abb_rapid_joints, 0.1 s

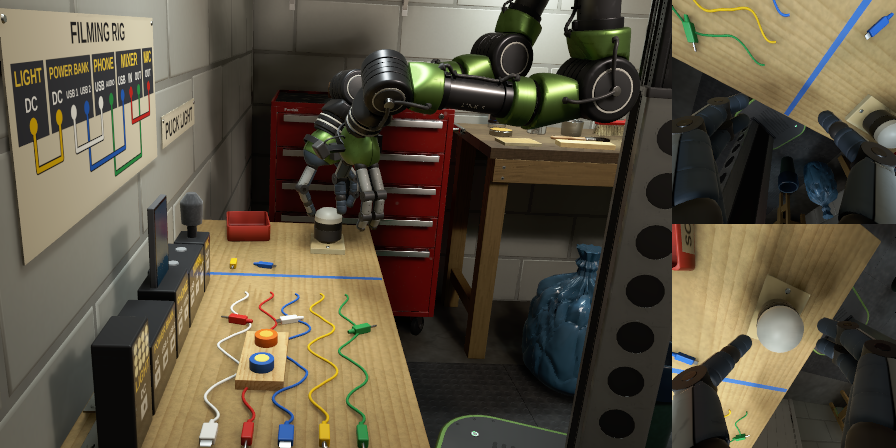R joints -40 19 66 7 -53 167, 487 126 892, -9 -11 -99, -63 -76 14, 68, tips 0 -43 145, 12 42 146, -12 42 146. L joints 30 -16 111 38 -83 107, 377 312 936, 0 0 -100, 73 -68 0, 72, tips 0 45 146, 12 -44 147, -12 -44 147. Torso joints 789. Camera 89 1283 1232, 30 -91 -30, -94 -33 5
T_ROB_R: MoveAbsJ [-39.7,18.7,66.2,7.0,-53.4,166.6], vmax, fine, tool0;
T_ROB_R: g_MoveTo 67.7;
T_ROB_R: Set_thumb [0.0,-43.0,145.1];
T_ROB_R: Set_index [11.5,42.0,146.5];
T_ROB_R: Set_middle [-11.5,41.7,146.5];
T_ROB_L: MoveAbsJ [29.6,-15.6,111.4,38.2,-83.4,107.0], vmax, fine, tool0;
T_ROB_L: g_MoveTo 71.9;
T_ROB_L: Set_thumb [0.0,45.2,145.7];
T_ROB_L: Set_index [11.5,-43.8,146.9];
T_ROB_L: Set_middle [-11.5,-43.8,146.9];
Set_torso [789.0];

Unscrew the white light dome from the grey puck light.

T_ROB_R: MoveAbsJ [-39.8,18.7,66.3,7.0,-53.4,166.7], vmax, fine, tool0;
T_ROB_R: g_MoveTo 68.3;
T_ROB_R: Set_thumb [0.0,-43.3,145.1];
T_ROB_R: Set_index [11.5,42.3,146.5];
T_ROB_R: Set_middle [-11.5,42.1,146.5];
T_ROB_L: MoveAbsJ [29.6,-15.6,111.5,38.2,-83.6,107.1], vmax, fine, tool0;
T_ROB_L: g_MoveTo 72.3;
T_ROB_L: Set_thumb [0.0,44.9,145.0];
T_ROB_L: Set_index [11.5,-44.2,146.9];
T_ROB_L: Set_middle [-11.5,-44.2,146.9];
Set_torso [764.2];
